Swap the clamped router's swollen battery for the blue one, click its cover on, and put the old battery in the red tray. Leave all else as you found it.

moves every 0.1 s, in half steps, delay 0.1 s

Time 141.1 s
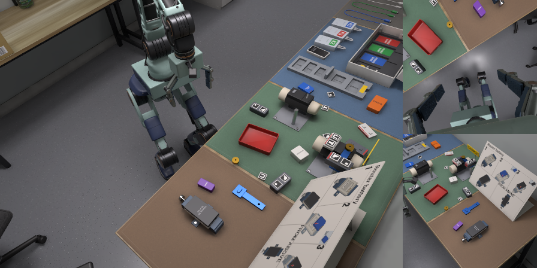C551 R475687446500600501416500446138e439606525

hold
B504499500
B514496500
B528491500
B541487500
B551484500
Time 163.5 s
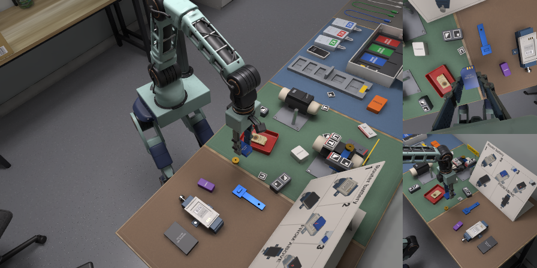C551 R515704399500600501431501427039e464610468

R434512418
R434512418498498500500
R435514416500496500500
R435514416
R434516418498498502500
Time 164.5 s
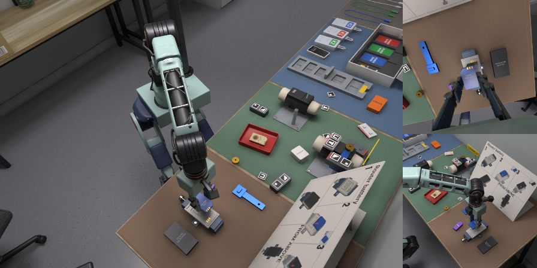C551 R481717356501600501434501424039e461624439

R497528495
R500514500
hold
hold
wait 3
R500506502
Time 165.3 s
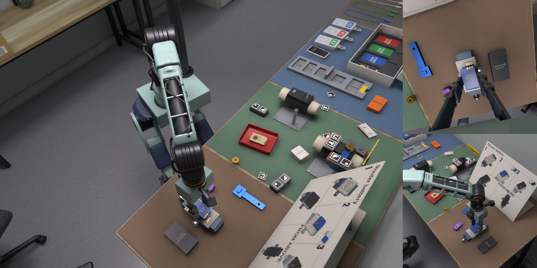C551 R480721356500600500434500424039e461625438

R499512504500498500500
R500512502
R500510500
R500508500
R500508500
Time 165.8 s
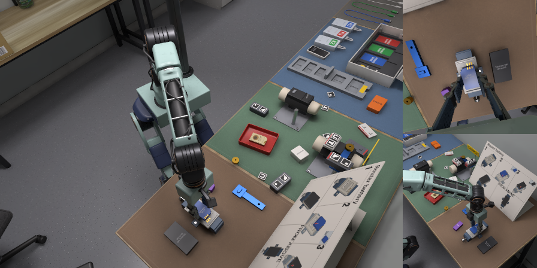C551 R480724356500600500435500424039e462625437

R500508500
R500510500
hold
hold
R500504502
R500502502
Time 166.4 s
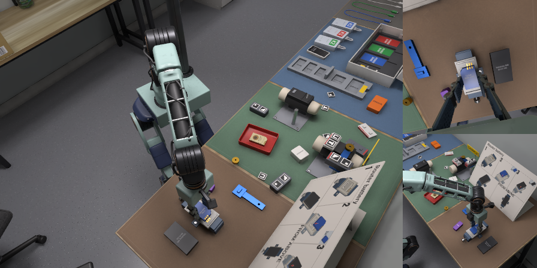C551 R480725356500600500435500424039e462626437

hold
hold
hold
R500502500500500500529
hold
hold
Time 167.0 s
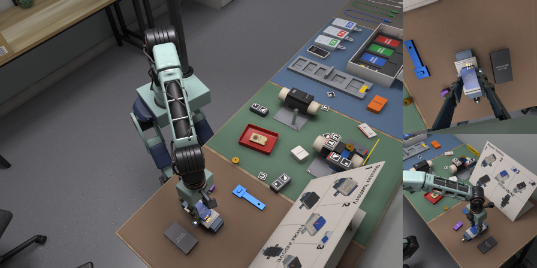C551 R480725356500600500435500424047e462625437

hold
hold
hold
R498486498
R493464493
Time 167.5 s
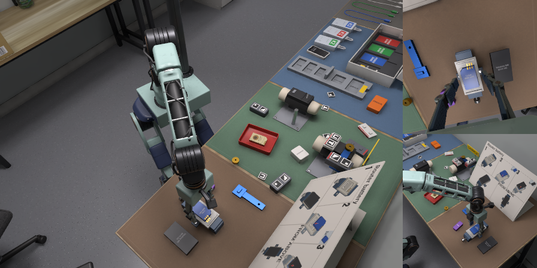C551 R480724356500600500435500424068e461625437

R476458475
R455474449500502500500
R440494431
R438504429500502500500
R450514444500502500500
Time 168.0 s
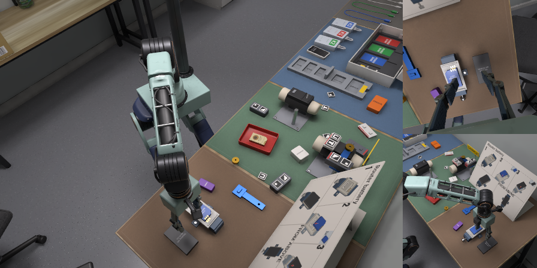C551 R470718344500600500434500425068e458630431

R468526463500502500500
R485526483498502502500
R495512493498502502500
R500502500
hold
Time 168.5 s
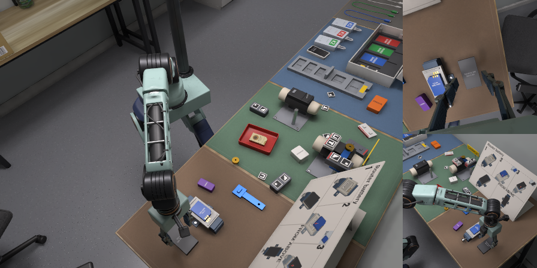C551 R464722337500600500433500426068e456637423

hold
hold
hold
R498522500500498500500
R498544500
R498550500
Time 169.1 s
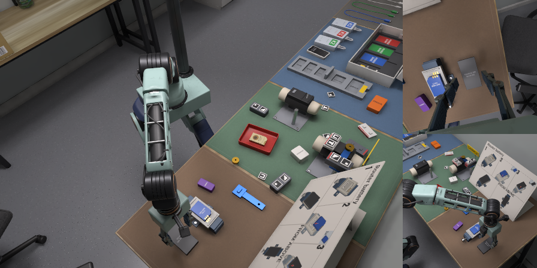C551 R464724337500600500433500425068e456637423

R498538500
R498524502
hold
hold
hold
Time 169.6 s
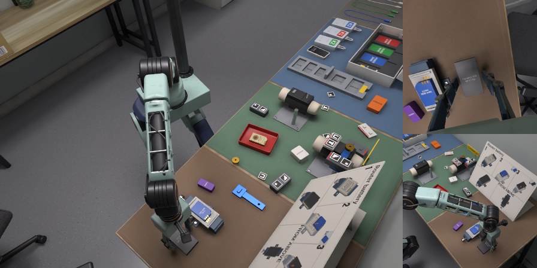C551 R463733337500600500434500425068e456639422

R500500500500500500475
hold
hold
hold
hold
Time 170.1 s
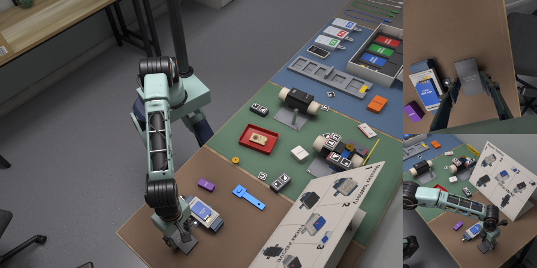C551 R463733337500600500434500425054e456639422

hold
hold
hold
R500478500
R502456500
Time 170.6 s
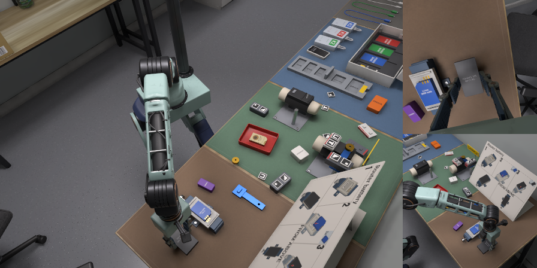C551 R463731337500600500434500425053e456639422

R507438507500498500500
R513438515
R529456532
R544480549
R553494555
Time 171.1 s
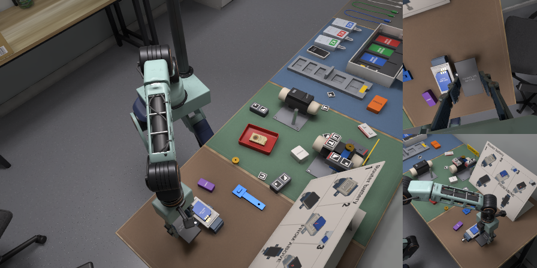C551 R469719344500600500434500425053e458631430

R551498554500498500500
R544506549
R537510542
R524516525
R509518508
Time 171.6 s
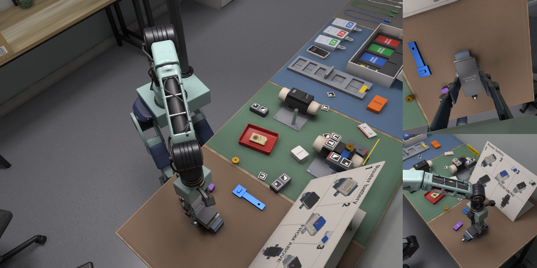C551 R480720356500600499435499424053e461625438

R502514500
hold
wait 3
R500502500
R500504500
R500508500
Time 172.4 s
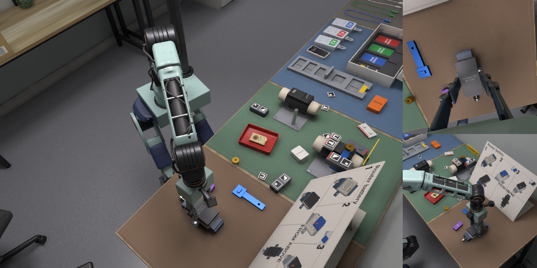C551 R480722356500600500435500424053e461625438

R500510500
R500512500
R500514500
R500520500
R500526500
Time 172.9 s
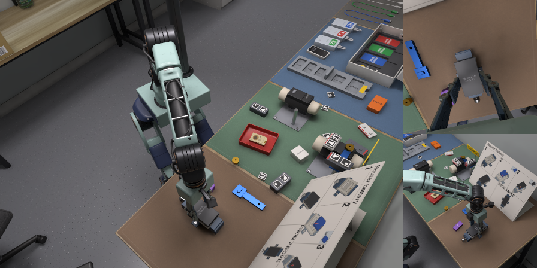C551 R480724356500600499435500424054e461625437

hold
hold
R500516500
R500508500
R500500500
R500494500
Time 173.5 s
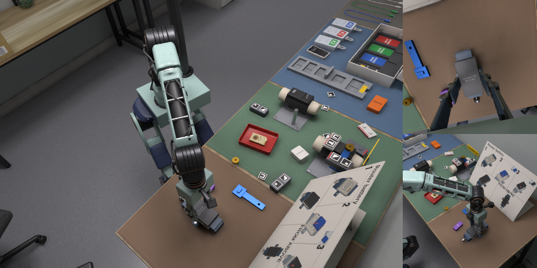C551 R480724356500600500435500424054e461625437

R500492500
hold
hold
R500498500
hold
hold
hold
R500500500
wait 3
R500500500500500500520
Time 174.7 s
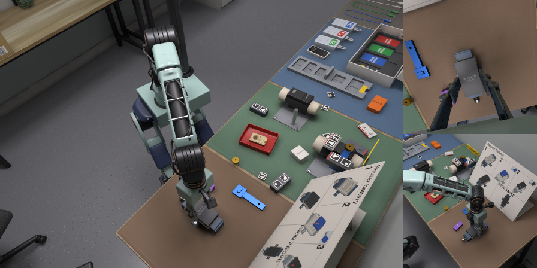C551 R480724356500600500435500424053e461625437

hold
hold
hold
R500494502
R500472502
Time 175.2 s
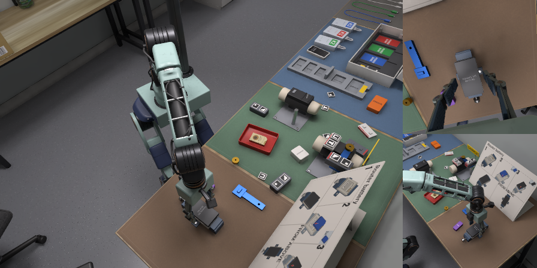C551 R480724356500600500435500424074e461625437

R500448500
R500428500
R500418500
R500420502
R500430500
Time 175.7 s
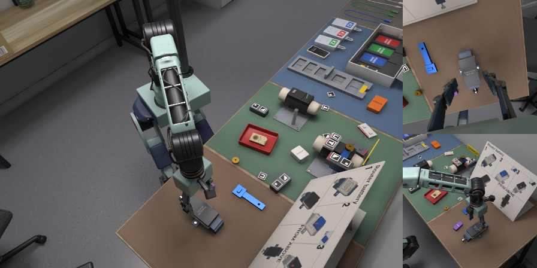C551 R480707356500600499435500424074e460622441

R500444500
R498462500
R498482500
R500496500
hold
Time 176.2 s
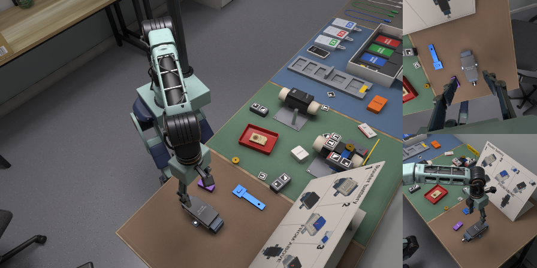C551 R480695356500600500435500424074e460621442

hold
R500500500
hold
hold
hold
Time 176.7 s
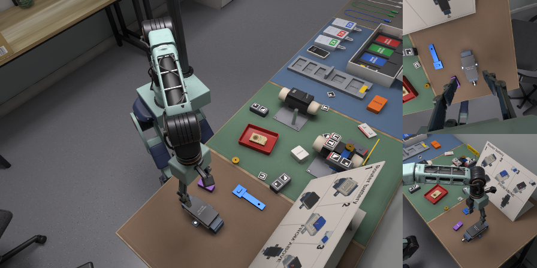C551 R480696356500600500435500424074e460621442

hold
hold
hold
hold
hold
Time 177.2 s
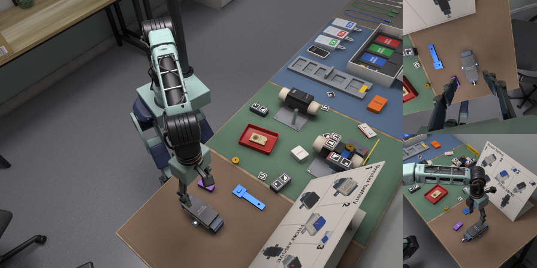C551 R480696356500600500435500424074e460621442

done
